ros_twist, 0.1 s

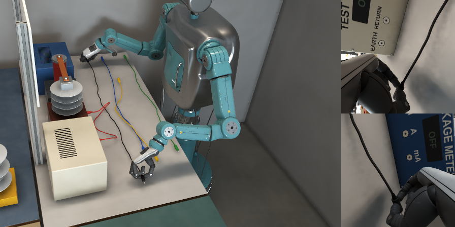R 472 -441 41, 12 -51 -85, 97 25 -1, 2, tips 18 34 106, 18 57 108, 6 44 67. L 456 497 31, 5 52 -85, -99 10 0, 2, tips 18 -34 106, 18 -57 108, 6 -44 67. Base. Camera 874 1423 1158, -38 -70 -61, -92 38 13

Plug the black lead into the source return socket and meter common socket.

right_twist: {linear: {x: 0.018, y: 0.084, z: 0.088}, angular: {x: 0.03, y: 0.07, z: 0.67}}
right_gripper: {position: 0.000}
right_thumb: {thumb_x: 0.000, thumb_y: 0.000, thumb_z: 0.000}
right_index: {index_x: 0.000, index_y: 0.000, index_z: 0.000}
right_middle: {middle_x: 0.000, middle_y: 0.010, middle_z: -0.008}
left_twist: {linear: {x: 0.018, y: -0.030, z: 0.099}, angular: {x: -0.02, y: -0.04, z: -0.72}}
left_gripper: {position: 0.000}
left_thumb: {thumb_x: 0.000, thumb_y: 0.000, thumb_z: 0.000}
left_index: {index_x: 0.000, index_y: 0.000, index_z: 0.000}
left_middle: {middle_x: 0.000, middle_y: 0.000, middle_z: -0.018}
cmd_vel: {linear: {x: 0.000, y: 0.000}, angular: {z: 0.00}}
